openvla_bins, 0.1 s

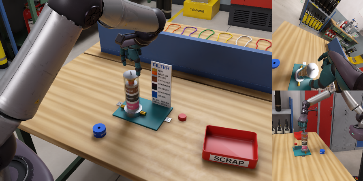R -19 -84 1044, 5 81 58, -57 -46 68, 49, tips 15 3 124, 15 90 125, 6 44 74, -10 41 66, -22 39 60. Base. Camera 762, -5 -81 -59

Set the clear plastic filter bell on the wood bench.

128 134 132 128 128 128 128 128 128 128 128 128 128 128 128 128 128 128 128 128 128 128 128 128 128
